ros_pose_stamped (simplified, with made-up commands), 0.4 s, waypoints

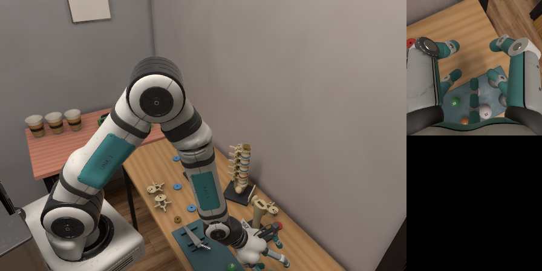R 447 -322 152, 50 -44 -74, -84 -4 -54, 62, tips 0 -52 147, 50 -16 147, 19 27 147, -19 26 147, -31 -10 147. Base. Camera -75 -541 963, 60 57 -56, 70 -72 1
pose: {position: {x: 0.4471, y: -0.3224, z: 0.1518}, orientation: {x: -0.627, y: 0.692, z: -0.356, w: 0.040}}
gripper: {position: 0.0617}
thumb: {thumb_x: 0.0000, thumb_y: -0.0516, thumb_z: 0.1470}
index: {index_x: 0.0503, index_y: -0.0164, index_z: 0.1467}
middle: {middle_x: 0.0193, middle_y: 0.0265, middle_z: 0.1469}
ring: {ring_x: -0.0189, ring_y: 0.0261, ring_z: 0.1467}
little: {little_x: -0.0314, little_y: -0.0099, little_z: 0.1468}
base: {forward: 0.0000, left: 0.0000, turn_left: 0.000}

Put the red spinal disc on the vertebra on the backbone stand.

pose: {position: {x: 0.4473, y: -0.3225, z: 0.1516}, orientation: {x: -0.626, y: 0.692, z: -0.356, w: 0.040}}
gripper: {position: 0.0509}
thumb: {thumb_x: 0.0000, thumb_y: -0.0362, thumb_z: 0.1470}
index: {index_x: 0.0325, index_y: -0.0105, index_z: 0.1468}
middle: {middle_x: 0.0196, middle_y: 0.0271, middle_z: 0.1468}
ring: {ring_x: -0.0193, ring_y: 0.0263, ring_z: 0.1468}
little: {little_x: -0.0316, little_y: -0.0100, little_z: 0.1468}
